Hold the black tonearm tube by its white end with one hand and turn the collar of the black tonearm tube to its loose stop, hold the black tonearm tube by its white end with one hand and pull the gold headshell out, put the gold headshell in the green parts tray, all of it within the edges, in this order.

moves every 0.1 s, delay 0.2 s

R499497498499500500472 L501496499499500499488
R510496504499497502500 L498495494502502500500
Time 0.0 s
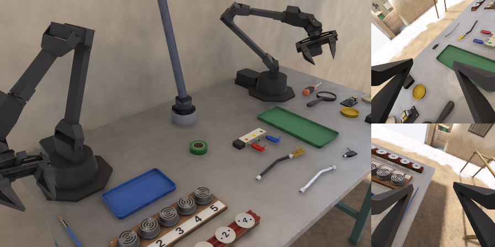C531 R423621370567543440449467420066 L628602533508548413410542515066

R527495512500493505500 L492494485505504501500
R546493521501488508500 L486493476509507502500
R558493527502485510500 L481494471512509502500
R562493530502484510500 L479496469514510502500
R562494530501483510500 L477497468515511503500
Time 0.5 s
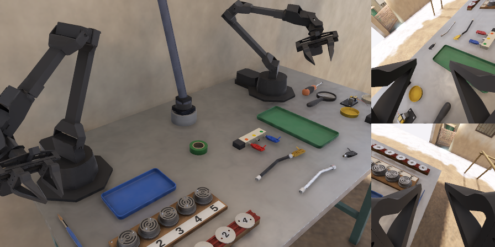C531 R435620375570548448460467415038 L623602528500556417409535523054

R562493529500483510500 L477497467515511503500
R563490527499483510500 L477497467514511503500
R565488526499483510500 L477498468514511504500
R566488525498483509500 L476498469515512504500
R566492525499482509500 L475499469516512505500
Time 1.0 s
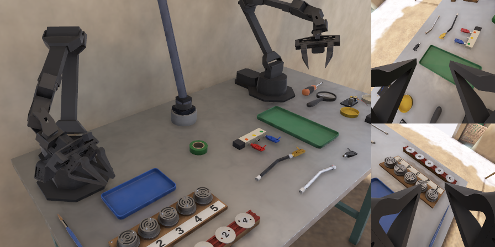C531 R460619388573561468485468406038 L613603516484572432412521543054

R566497526500482508500 L474499469516512505500
R566500526500482508500 L475499468515512505500
R568503527500483508500 L475498468515512505500
R568505527500483508500 L475498468515512506500
R568507526500483508500 L475497469515512506500
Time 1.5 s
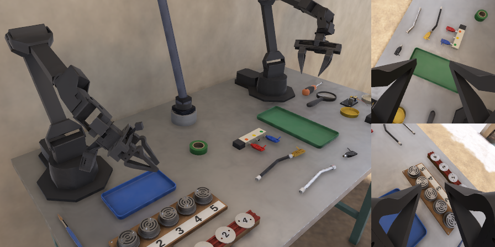C531 R488620401569572490514473405038 L602605503467584457420499560054

R566510527501482508500 L475497469514511506500
R565514528502482508500 L475497469514511506500
R564516530503482509500 L474497469514511506500
R564517531503483509500 L473496470515512506500
R565517530503483508500 L473495470515512507500
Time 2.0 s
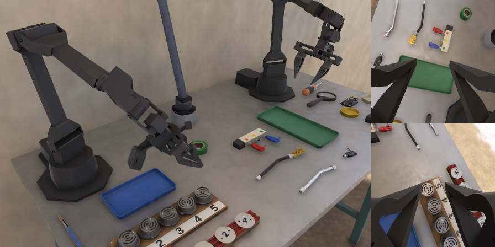C531 R511627412560580506538479410038 L593606492456587479429480568054

R565519530502484508500 L473494470515512507500
R564520529502484508500 L474494470514511508500
R563520529503484508500 L474494471514511507500
R560520527503484507500 L475495472513511507500
R556519524503485507500 L477495475512511506500
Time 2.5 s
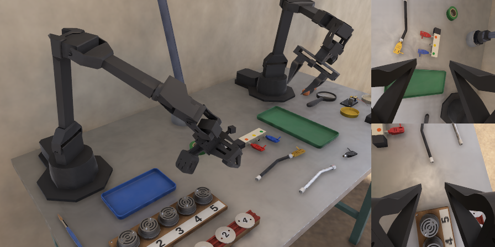C531 R535637424545587522559490420038 L583607481446584507443458570054

R548516521502487505500 L480495479510509505500
R540511518502490504500 L485494483507507504500
R529505513501493502500 L490494488504505503500
R518499508
L497493497500502501500
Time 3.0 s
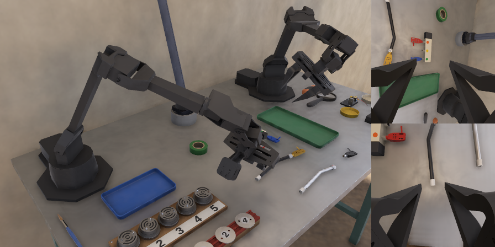C531 R552646432532589532572499431038 L577607473443578525454444569054

hold
hold
R504494501
R502506502500500499500 L497494500
R499519503499499500500
R497527504
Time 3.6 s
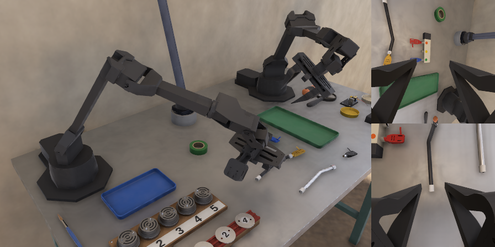C531 R553647433531590532573500432038 L576607472443578527455443568054

R497527504500499501500
R499521503
R500514502500499500500
R501507501
hold
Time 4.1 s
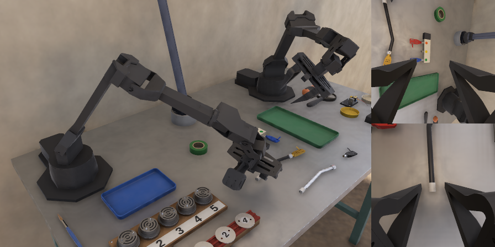C531 R552658433528590532574501433038 L576607472443578527455443568054

R502498502500500499500
R502498502
R502498502500500499462
hold
hold
hold
